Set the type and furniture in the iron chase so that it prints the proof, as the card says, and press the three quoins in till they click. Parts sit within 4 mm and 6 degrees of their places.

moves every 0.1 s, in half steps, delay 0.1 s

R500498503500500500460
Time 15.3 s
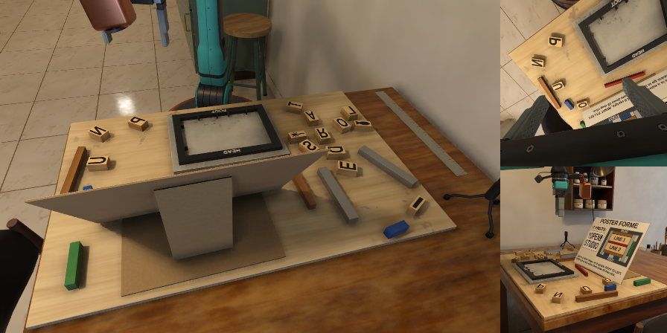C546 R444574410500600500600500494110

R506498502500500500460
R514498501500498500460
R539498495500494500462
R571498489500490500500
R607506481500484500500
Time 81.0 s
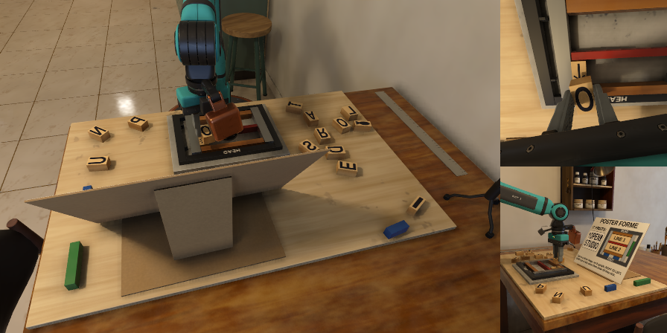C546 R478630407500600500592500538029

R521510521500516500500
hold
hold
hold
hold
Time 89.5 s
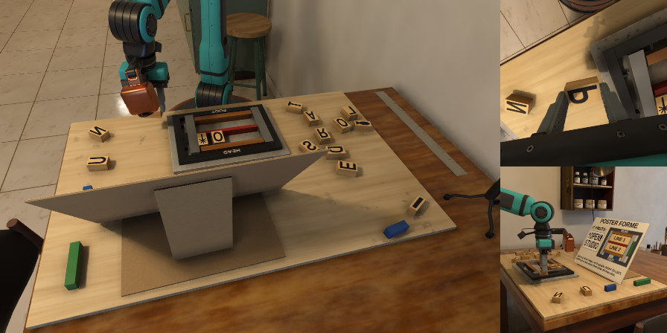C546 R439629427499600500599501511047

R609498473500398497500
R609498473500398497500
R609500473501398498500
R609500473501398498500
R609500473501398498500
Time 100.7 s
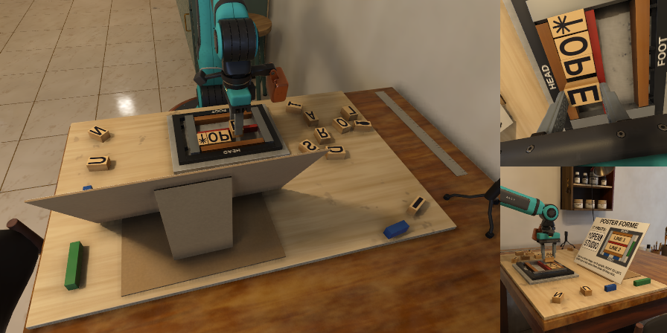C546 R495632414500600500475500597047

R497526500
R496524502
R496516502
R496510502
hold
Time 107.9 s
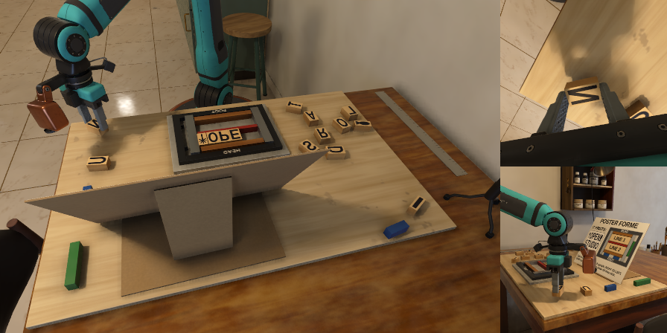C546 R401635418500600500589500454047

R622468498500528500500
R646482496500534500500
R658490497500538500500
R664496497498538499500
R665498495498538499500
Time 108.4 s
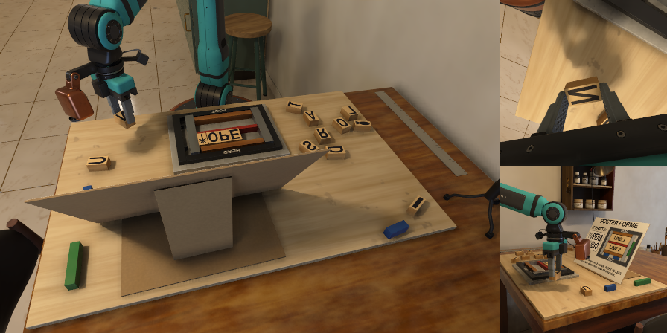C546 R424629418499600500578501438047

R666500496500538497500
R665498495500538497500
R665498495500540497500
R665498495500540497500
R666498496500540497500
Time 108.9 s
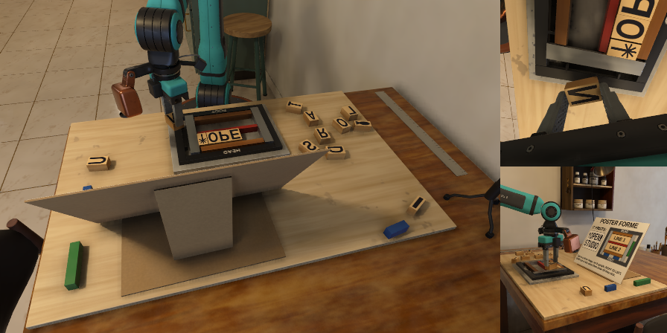C546 R457628417499600500559500419047

R665498498500538497500
R661500497501538498500
R654500497501536498500
R628504497501530498500
R597506498500522497500
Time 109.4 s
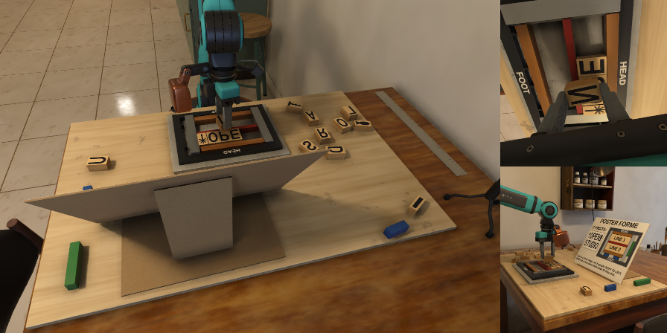C546 R490629416499600500535500406047

R558510499
R530512500498506499500
hold
R502504501500502500500
hold
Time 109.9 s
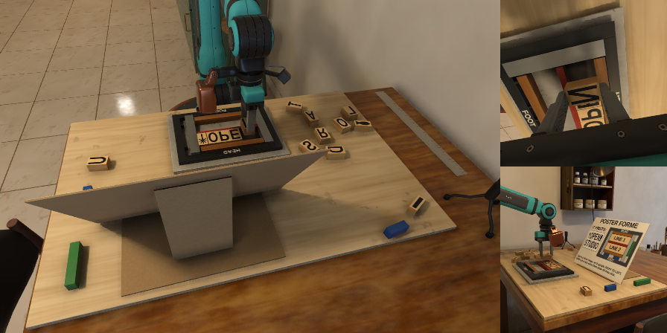C546 R503631416500600500525500403047

R499498502
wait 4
R499498502
R496498502
hold
hold
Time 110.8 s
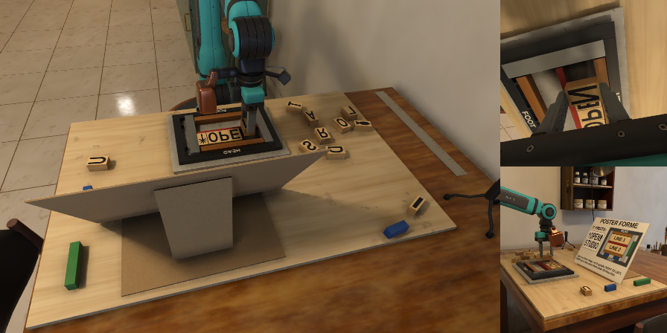C546 R503631416500600500525500403047

hold
hold
R499506502
R498514503
R498524503
R498528503
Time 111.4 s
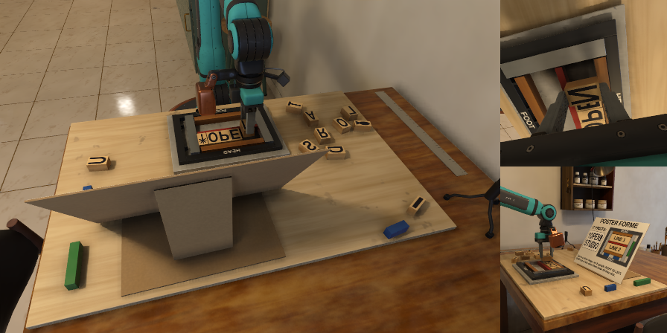C546 R502632416500600500525500403047

R499528502
R497524500
R496516502
R496510502
hold
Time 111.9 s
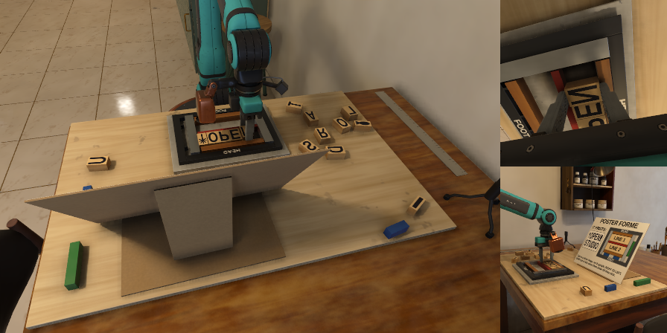C546 R502638416500600500525500403047

hold
hold
hold
R499498502500500500510
R499498502500500500505
hold
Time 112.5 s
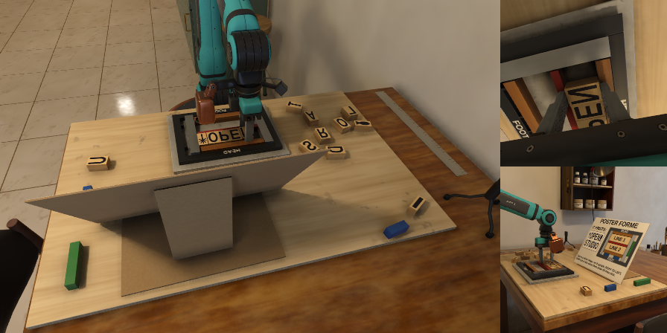C546 R502638416500600500525500403057

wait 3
R499488502
R499480502
R503470502500498500500
R510466503500496500500
R534472508500486500500
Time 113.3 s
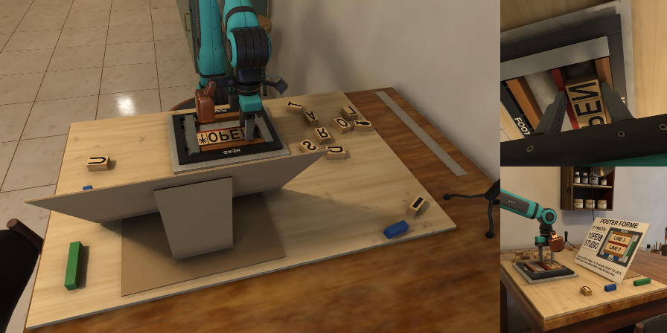C546 R502636416500600500525500403052

R563482513500474500510
R600492521500458500500
R626496526500448500500
R643498531500442500500
R650498531500438497500
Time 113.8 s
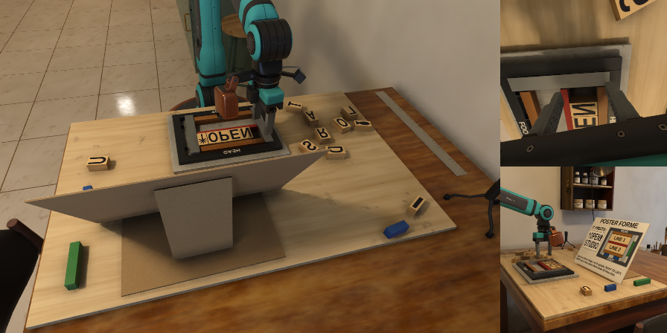C546 R516633419499600500544500410062

R651498533500436497500
R653498531500436497500
R654498532501436498500
R654498532501438498500
R654498532501438498500
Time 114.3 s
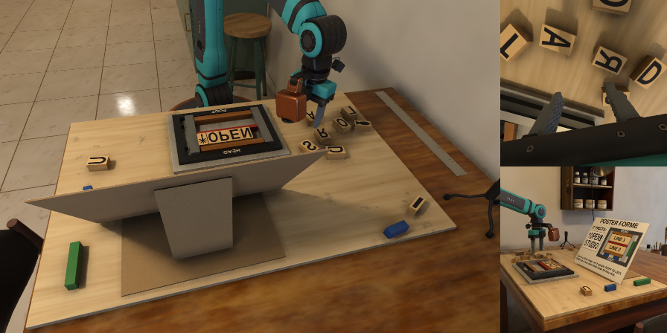C546 R546633425499600500578500437062

R651498533501438498500
R650498531500438497500
R641498530500440497493
R619500525500450497500
R590502521501462498500
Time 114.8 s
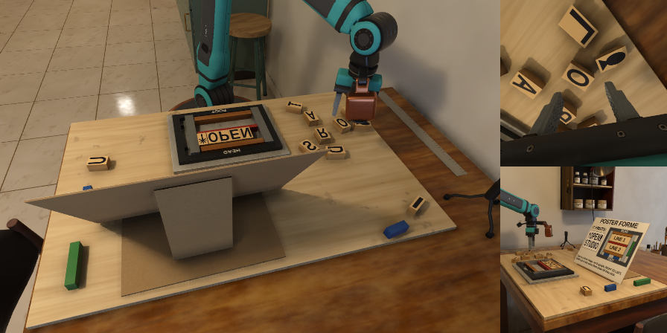C546 R577633432499600499597501476060

R553504513501478498500
R525506507
R509504502
hold
hold
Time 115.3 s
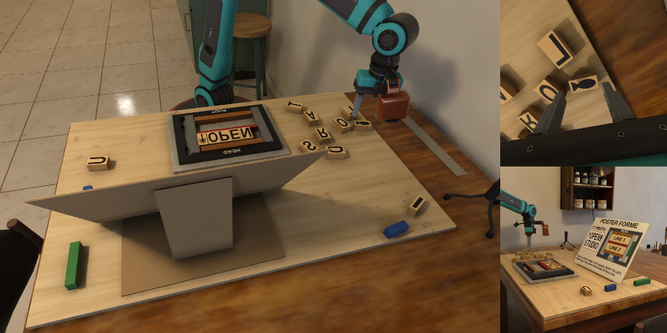C546 R589634434499600500600500493055

hold
hold
R498510503
R498522503
R498528503
R498526503
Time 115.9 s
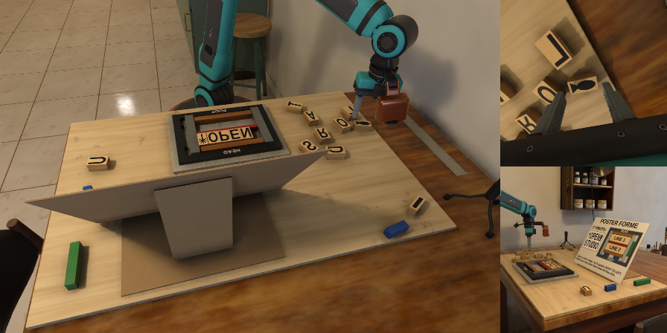C546 R589637434500600500600500493055

R498520503
R498512503
R499508502
R499508502
R499508502
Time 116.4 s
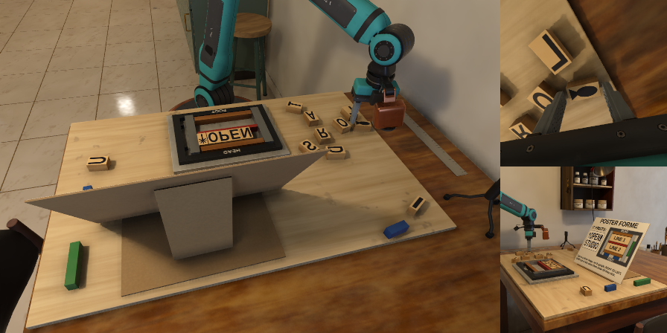C546 R589640435500600500600500493055

R499508502
R499506502
hold
hold
hold
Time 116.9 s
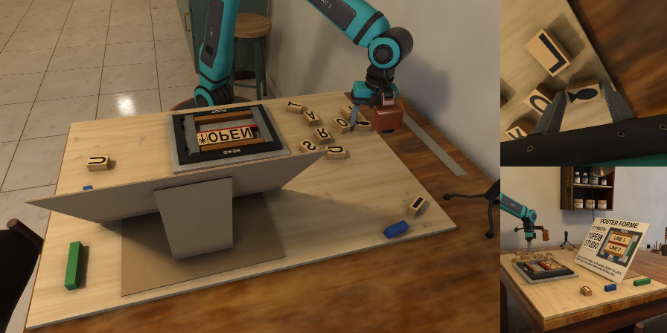C546 R589642435500600500600500493055

R498498503500498500477
hold
hold
hold
hold
hold
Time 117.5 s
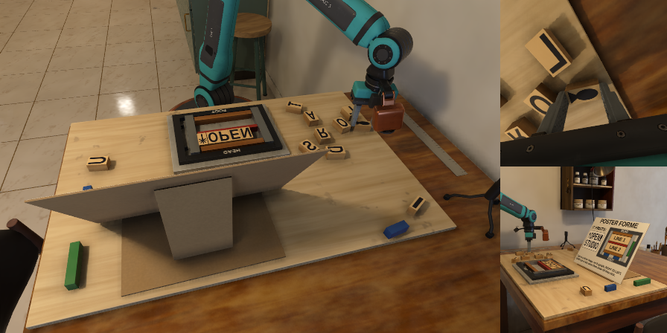C546 R589642435500600500600500494047

R499488502
R499476502
R499458502
R494444501498504499500
R477436497500510500500
R453438492500520500500
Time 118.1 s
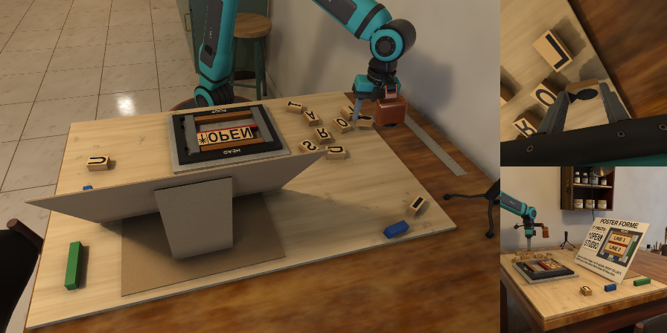C546 R588636435500600500600500493047

R420452486500536500500
R391468482500548500500
R369482478500558500500
R358490475500562500500
R354496474499564502500
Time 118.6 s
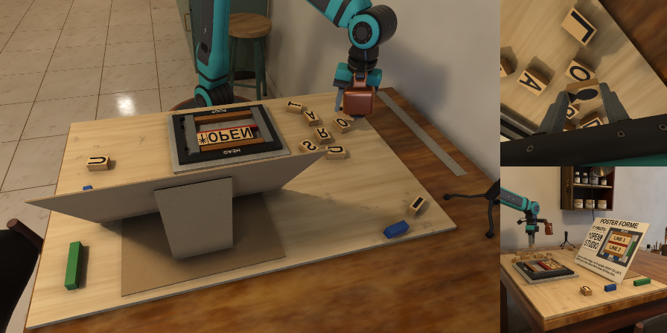C546 R570629431501600500594499465047

R351498474499566502500
R351498474499566502500
R351498474499566502500
R352496473500564503500
R354498474500564503500
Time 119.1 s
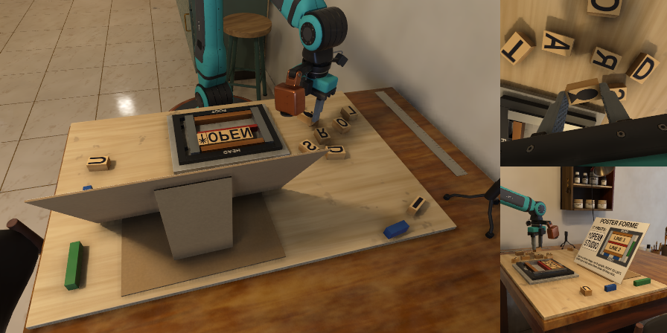C546 R541629424501600500568499427047

R355498475500564503500
R363498476499562502500
R385502480499552502500
R411506485499538502500
R446510492500522503500
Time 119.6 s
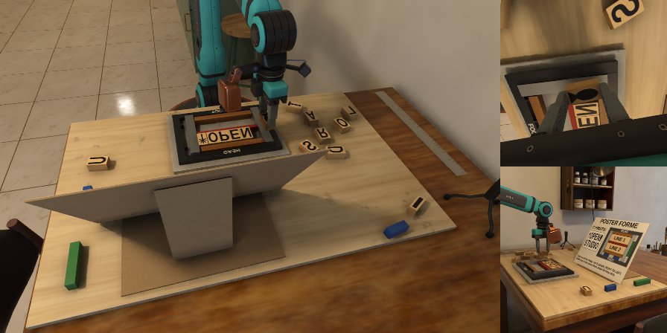C546 R514629419501600500532500405047

R471512495500512503500
hold
hold
R499500502
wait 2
R498506503
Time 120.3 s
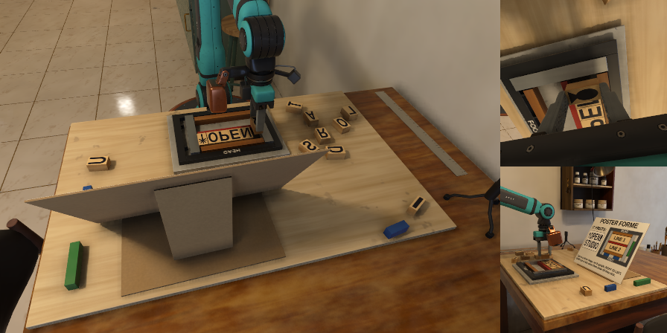C546 R509631418500600500525500403047

R498516503
R498524503
R499528502
R499526502
R499524502
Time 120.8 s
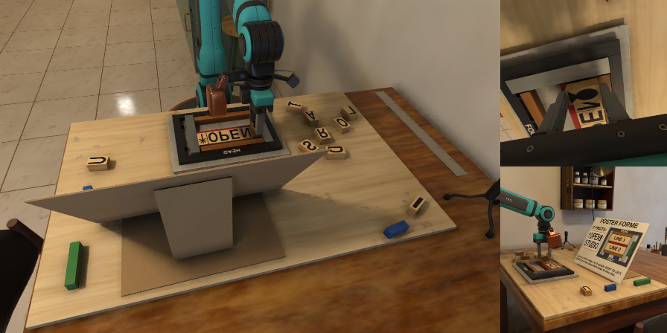C546 R509634418500600500525500403047

R499516502
R500510503
hold
hold
R499498502
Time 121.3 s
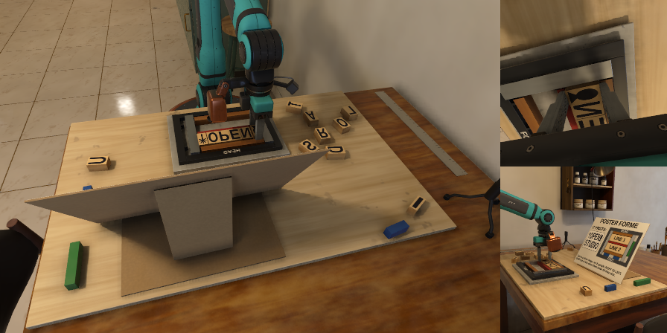C546 R509638418500600500525500403047

hold
hold
R499498502500500500510
R499498502500500500505
hold
hold
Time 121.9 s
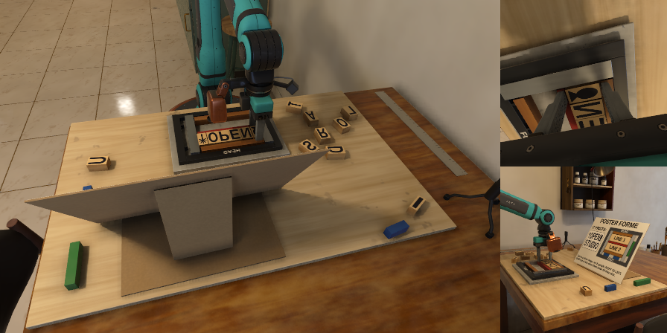C546 R509638418500600500525500403052

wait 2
R499488502
R499480502
R502470501498498499500
R510466500498496499500
R533472493500488500500
R561482483500480500512
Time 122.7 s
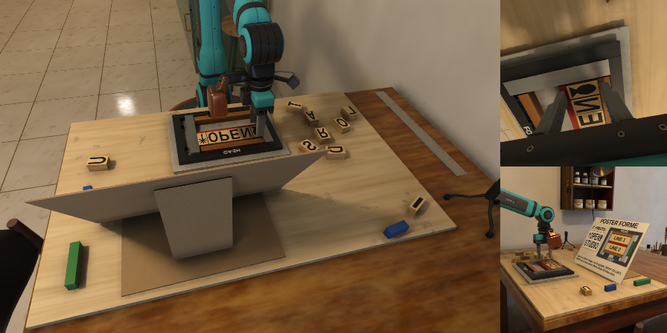C546 R509634418500600500526500403052

R596492473500470500500
R621496467500462500500
R635498462500456500500
R635500462500456500500
R615500467501462498500
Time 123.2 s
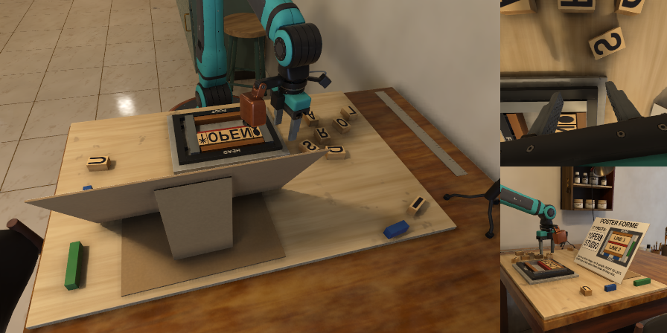C546 R530633412499600500548500412064

R588502477500472497500
R553504487500484497500
R525506494498492499500
R508504499
hold
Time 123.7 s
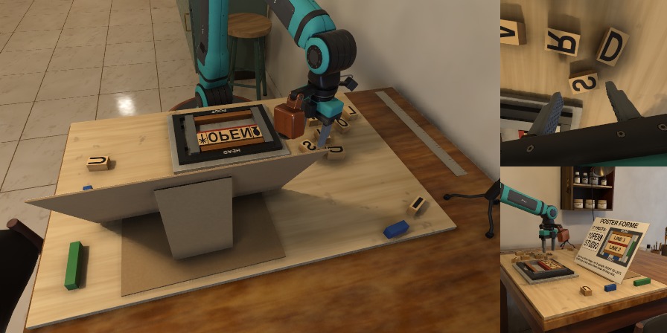C546 R545634408499600500561500421064

hold
R499498502
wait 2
R499508502
R498520503
R498530503
R496532502
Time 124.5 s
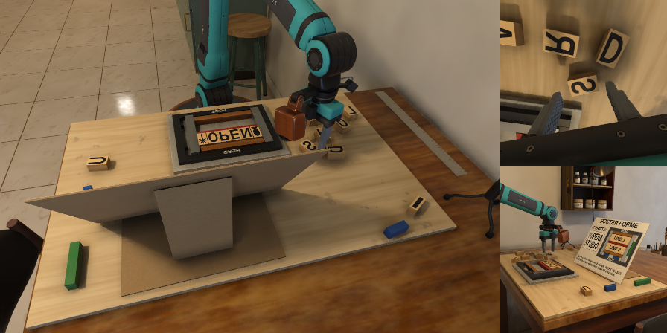C546 R545636408499600500561500421064

R496528502
R499524502
R499516502
R499510502
hold
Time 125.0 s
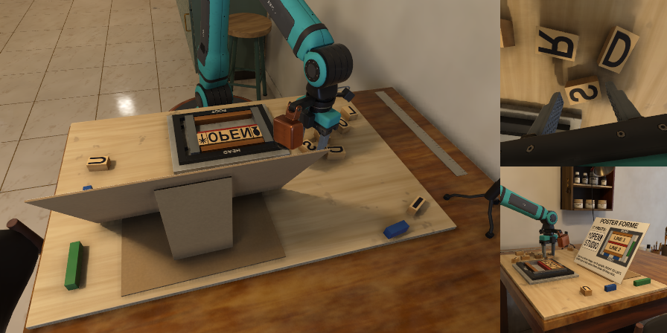C546 R545642408500600500561500421064

R499500502
hold
R499498502500500500468
hold
hold
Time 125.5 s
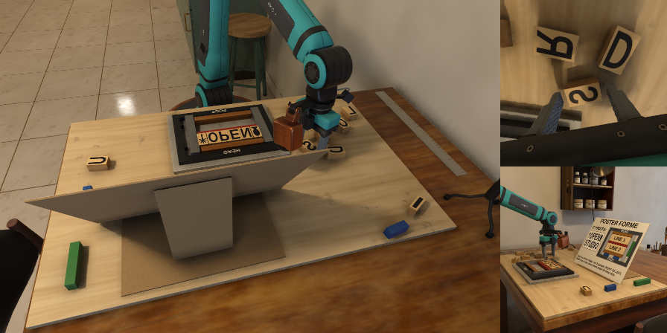C546 R545643408499600500561500421053

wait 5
R499486502
R499474502
R498458503
R495444504500496500500
R484438505500482500500
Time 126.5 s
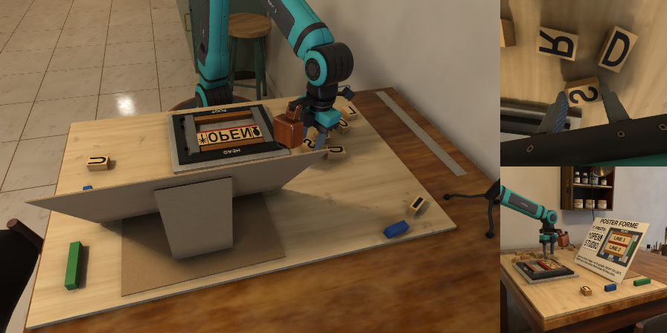C546 R545640408499600500561500421047

R467438510501466498500
R442452516501440498500
R421468521500420500500
R406482524500404500500
R399490526500396500500
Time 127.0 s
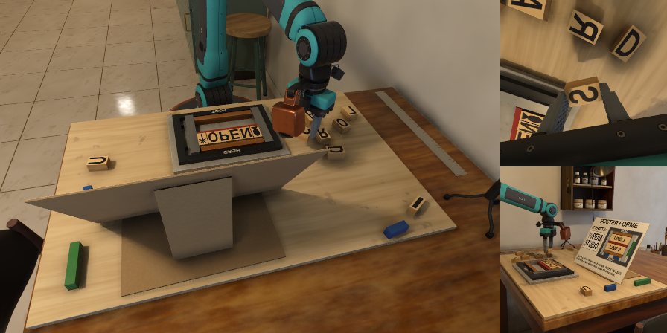C546 R538630410500600500581500441047

R394496527500392500500
R394496527500390500500
R394498527500390500500
R395498528500390500500
R394498527500390500500
